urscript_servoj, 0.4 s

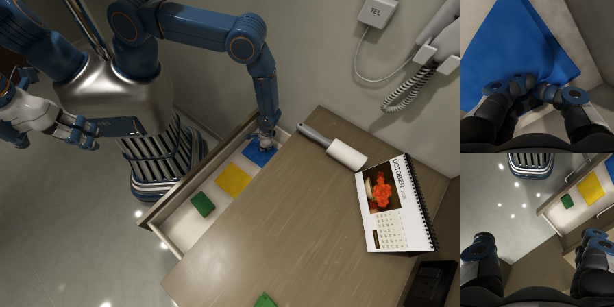R joints -29 39 14 82 -25 76 -40, 440 82 1077, 0 0 -100, 0 100 0, 115, tips 0 -72 116, 15 70 117, -15 70 117. L joints 68 66 -6 81 -13 16 -49, 179 588 563, -4 -1 -100, -99 -15 5, 0, tips 0 10 111, 15 -11 114, -15 -11 114. Torso joints 141. Camera 682 422 1420, -48 1 -88, 6 100 -2
servoj([-0.5016, 0.6755, 0.2432, 1.4276, -0.4278, 1.3187, -0.6969]) # right
rq_move(0) # right
set_thumb([0.000, -0.072, 0.116]) # right
set_index([0.015, 0.070, 0.117]) # right
set_middle([-0.015, 0.070, 0.117]) # right
servoj([1.1890, 1.1504, -0.1064, 1.4193, -0.2232, 0.2762, -0.8570]) # left
rq_move(255) # left
set_thumb([0.000, 0.010, 0.111]) # left
set_index([0.015, -0.011, 0.114]) # left
set_middle([-0.015, -0.011, 0.114]) # left
set_torso([0.141])

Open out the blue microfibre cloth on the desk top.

servoj([1.1820, 1.1289, -0.1083, 1.4389, -0.2225, 0.2794, -0.8533]) # left
set_thumb([0.000, 0.005, 0.107]) # left
set_index([0.015, -0.007, 0.111]) # left
set_middle([-0.015, -0.006, 0.111]) # left
